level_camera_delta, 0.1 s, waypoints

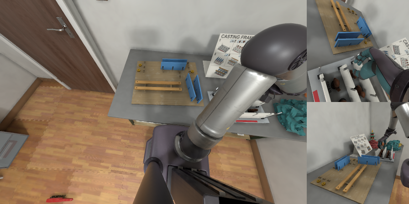R 467 532 315, 0 100 1, -62 -1 79, 20, tips 15 29 124, 24 64 126, 6 64 126, -10 40 66, -21 39 59. Base. Camera 671, 0 90 44, 100 0 0

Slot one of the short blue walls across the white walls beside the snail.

R413499571500441500499t500500500i500500500m500500500r500500500l500500500 B500500500
